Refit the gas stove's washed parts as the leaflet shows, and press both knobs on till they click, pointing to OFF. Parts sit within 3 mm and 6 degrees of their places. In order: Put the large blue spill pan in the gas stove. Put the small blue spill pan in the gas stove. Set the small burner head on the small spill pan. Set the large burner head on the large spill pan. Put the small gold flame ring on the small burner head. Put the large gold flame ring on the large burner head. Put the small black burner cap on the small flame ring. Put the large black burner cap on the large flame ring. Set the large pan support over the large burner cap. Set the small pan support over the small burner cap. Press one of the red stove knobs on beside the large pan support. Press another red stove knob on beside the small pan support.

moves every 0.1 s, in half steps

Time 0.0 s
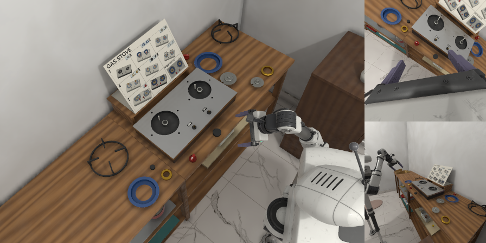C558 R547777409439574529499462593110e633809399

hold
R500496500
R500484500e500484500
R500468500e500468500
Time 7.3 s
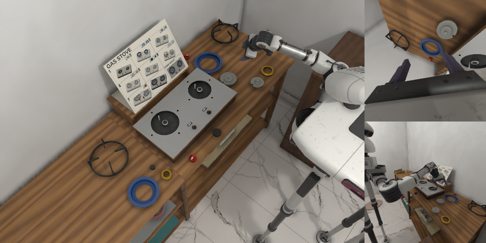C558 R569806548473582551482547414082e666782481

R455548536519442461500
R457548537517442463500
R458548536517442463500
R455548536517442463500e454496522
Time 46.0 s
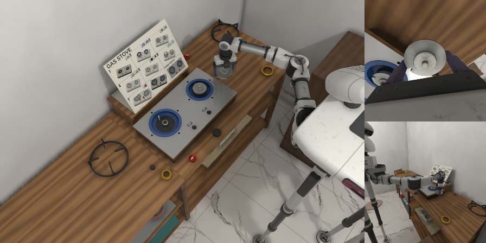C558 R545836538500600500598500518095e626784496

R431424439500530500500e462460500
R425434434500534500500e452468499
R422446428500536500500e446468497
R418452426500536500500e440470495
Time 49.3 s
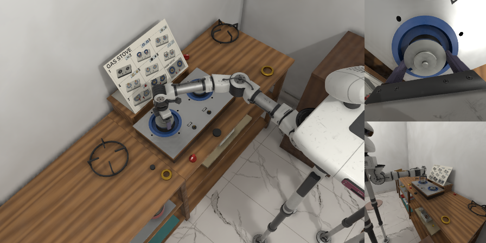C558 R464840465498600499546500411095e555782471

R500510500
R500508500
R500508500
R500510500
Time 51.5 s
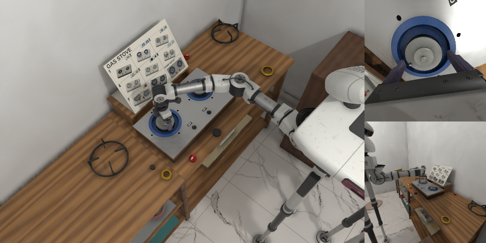C558 R464837463499600500551500414106e555780471

R507462441510450488500e474468471
R509480425511438486500
R509492422513434487500
R508498424514434489500
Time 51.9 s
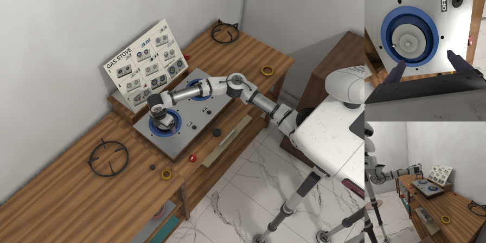C558 R466831450506600508578500438106e550775465

R507502425518436491500e478482470
R507504425519436492500
R504506426519434495500
R502508424518434497500
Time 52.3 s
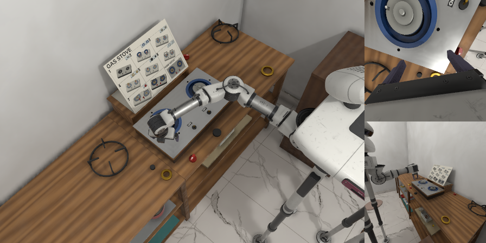C558 R467832432503596526599500489106e545772459

R501510423517434501500e486484476
R499512422517434504500e488482477
R499514422517436504500e488488477
R499518422516436505500e488496480
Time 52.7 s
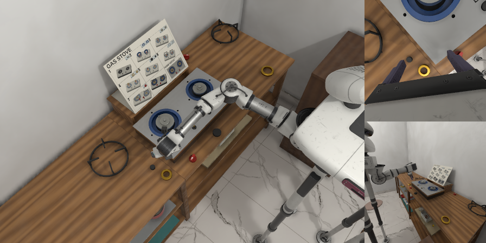C558 R467834417488592536595500532106e542769453

R499522422515438510500e490496481
R499526432512446510500
R499532448508458509500
R499536466503474505500
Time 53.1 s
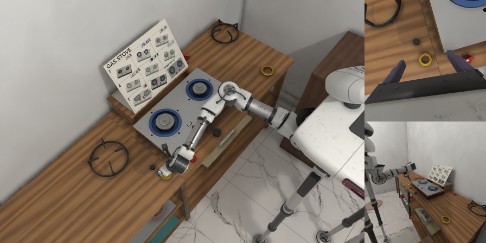C558 R467839402466587537573499568106e540770450

R501530486
R500520497500498500500
hold
hold
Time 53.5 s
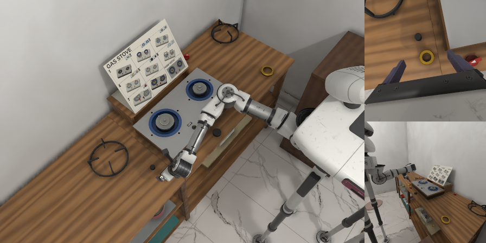C558 R467845399462586535567500574106e540772450

hold
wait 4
R499502502500500500467
R497506503
R497510503
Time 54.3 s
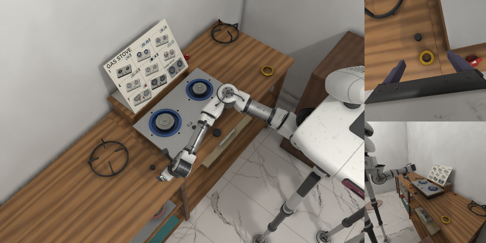C558 R466846399462586535567500574106e540773450

R495514503
R493520505
R493526505
R493530505e497512497
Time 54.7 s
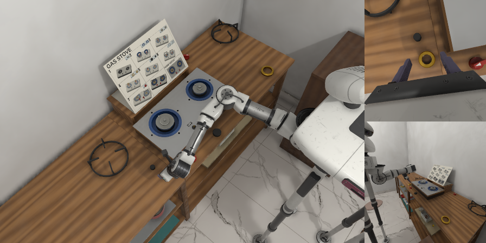C558 R465850400462586535567500574073e539775450

R495532503e497514497
R496534502e497516497
R497536500e497518497
R500536500e497520497
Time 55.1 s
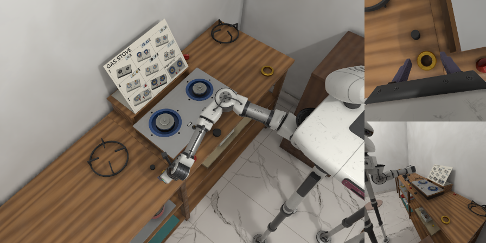C558 R464858401462586535567500574073e538779449

R501532498e498516499
R500526500
R500518500
R500510500
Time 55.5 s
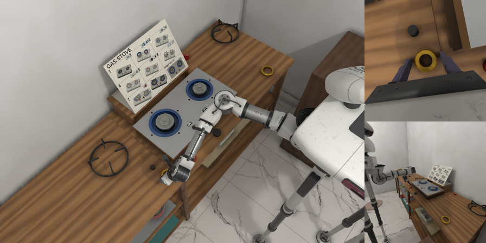C558 R464863401462586535567500574073e538782448

hold
hold
hold
R500500500499500502460
R500500500499500502460
